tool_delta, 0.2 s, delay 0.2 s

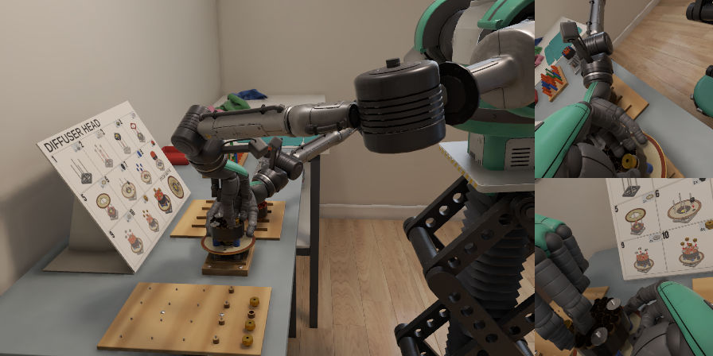R -86 418 843, -8 51 -86, -100 -1 9, 44, tips 18 7 125, 16 88 126, 6 44 72, -10 41 64, -21 39 58. L -70 367 800, 0 100 0, -34 0 -94, 20, tips 15 -29 125, 24 -64 126, 6 -64 125, -10 -40 66, -22 -39 60. Base. Camera 1296, -1 34 94, 100 2 0

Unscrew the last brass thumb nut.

R497500501500499500499t497500500i499500500m500500500r500500499l500500500 L501498499500501589491t500495500i500506500m500504500r500500500l500500500 B500500500
